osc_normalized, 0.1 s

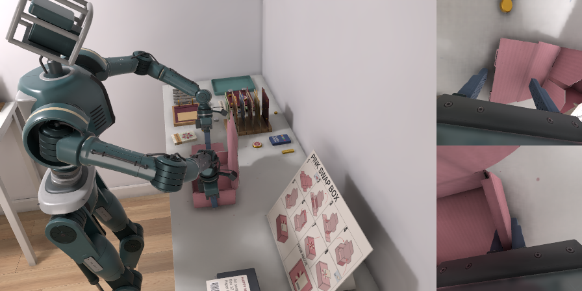R 464 -76 16, 8 6 -99, -3 -100 -6, 9. L 478 269 35, -2 -43 -90, -3 -90 43, 80. Base. Camera 393 -1199 1027, 7 82 -56, 99 -13 -6

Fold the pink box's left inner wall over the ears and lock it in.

[-0.002, 0.001, -0.001, -0.012, 0.000, 0.000, 0.90, -0.004, -0.034, 0.015, 0.000, 0.000, 0.000, -0.46, 0.000, 0.000, 0.000]
